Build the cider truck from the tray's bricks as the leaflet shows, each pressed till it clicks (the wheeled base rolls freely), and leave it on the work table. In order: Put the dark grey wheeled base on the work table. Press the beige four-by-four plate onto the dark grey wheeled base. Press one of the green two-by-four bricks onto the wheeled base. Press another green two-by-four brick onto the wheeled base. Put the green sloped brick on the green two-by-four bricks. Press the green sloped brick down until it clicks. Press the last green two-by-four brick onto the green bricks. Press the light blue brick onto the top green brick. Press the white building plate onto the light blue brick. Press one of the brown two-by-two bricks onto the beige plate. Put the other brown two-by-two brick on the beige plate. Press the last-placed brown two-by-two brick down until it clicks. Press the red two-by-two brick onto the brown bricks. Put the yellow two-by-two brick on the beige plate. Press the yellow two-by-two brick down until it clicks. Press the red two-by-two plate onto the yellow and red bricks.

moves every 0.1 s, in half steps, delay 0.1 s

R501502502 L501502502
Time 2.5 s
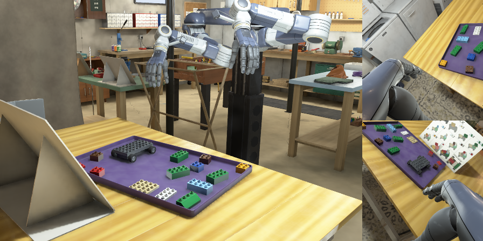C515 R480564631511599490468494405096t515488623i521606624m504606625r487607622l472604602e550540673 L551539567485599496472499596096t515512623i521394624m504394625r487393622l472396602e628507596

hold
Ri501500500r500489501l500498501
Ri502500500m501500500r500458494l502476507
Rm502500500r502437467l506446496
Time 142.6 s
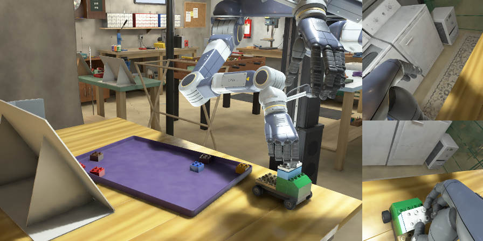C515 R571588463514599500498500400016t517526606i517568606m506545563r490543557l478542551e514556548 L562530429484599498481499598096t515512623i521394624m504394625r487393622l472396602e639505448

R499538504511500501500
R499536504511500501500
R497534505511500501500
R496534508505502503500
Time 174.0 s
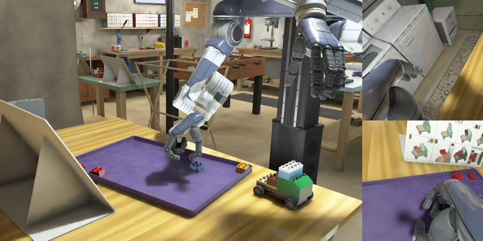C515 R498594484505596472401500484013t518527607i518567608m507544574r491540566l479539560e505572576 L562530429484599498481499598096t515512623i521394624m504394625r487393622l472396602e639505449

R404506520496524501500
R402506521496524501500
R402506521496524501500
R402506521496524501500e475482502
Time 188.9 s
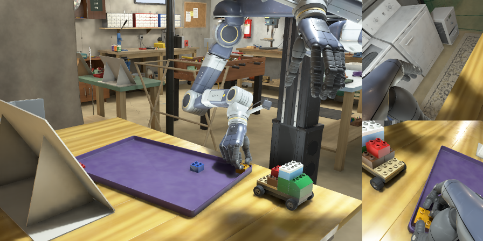C515 R550607503527594479443498418012t518528606i517567608m507543573r490540565l479539558e516582604 L562530429484599498481499598096t515512623i521394624m504394625r487393622l472396602e639505448

R501504502m500500497r500500497l501501497
R499492504m500500497r500500497
R501480502m500500497r500500497l500500498
R503468497500502500500t500504499i501495498m500500497r500500497l500500498
R506466492t499503499i500497499m500500497r500500497l500500498
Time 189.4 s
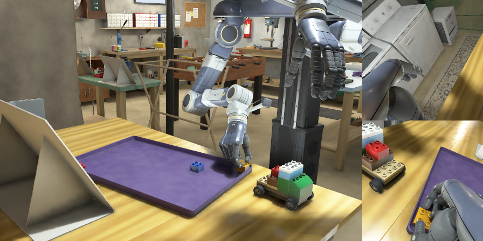C515 R550604503527594479443499418012t518528606i517566608m507543569r490540561l479540555e518583602 L562530429484599498481499598096t515512623i521394624m504394625r487393622l472396602e639505448

R512474479501506502500r500501498l500501498e510502451
R518482463501512502500m500501498e491490425
R522482445500514500500m500501500r500502499e477478402
R526480435497516499500e477468390
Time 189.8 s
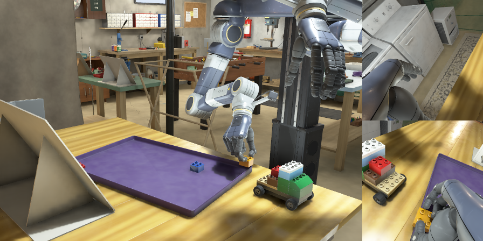C515 R552598496525594479438499422013t517528607i517566608m507544566r490541559l478541553e517581588 L562530429484599498481499598096t515512623i521394624m504394625r487393622l472396602e639505448

R529478432497516499500i501496498
R528478436498516501500t500504498i501495498m500500499
R527486445498514501500t500505498m500500498r500500499l500500499
R522494457498510501500t501506498i501494498m500500497r500501498
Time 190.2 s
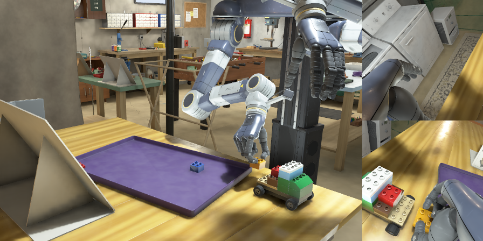C515 R558594481523594475429499430013t517528606i517566608m507544566r490542558l478541553e517574567 L562530428484599498481499598096t515512623i521394624m504394625r487393622l472396602e639505448

R513506475498506501500t501505498i501495498l500501498
R505516490t500504498
R499512498499502498500t499503499i500497499l501500500
Rm500500502r500499501l501499501
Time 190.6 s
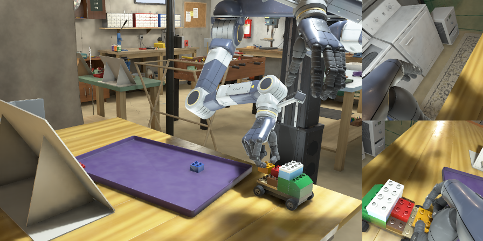C515 R560595475521594474426499433013t518528606i518566608m507544564r490543557l478542551e519572563 L562530429484599498481499598096t515512623i521394624m504394625r487393622l472396602e639505448

Rr500499502l501499502
Rt500503499m500500502
hold
hold
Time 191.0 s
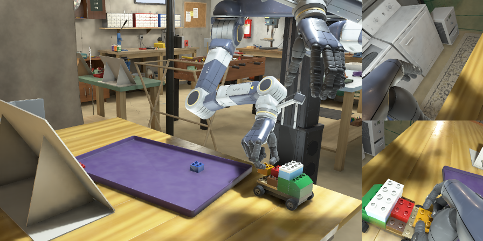C515 R560595475522594474425499433013t517528606i517566609m507544566r490542559l479541553e519572563 L562530429484599498481499598096t515512623i521394624m504394625r487393622l472396602e639505448

R501502502
R503500501
hold
hold
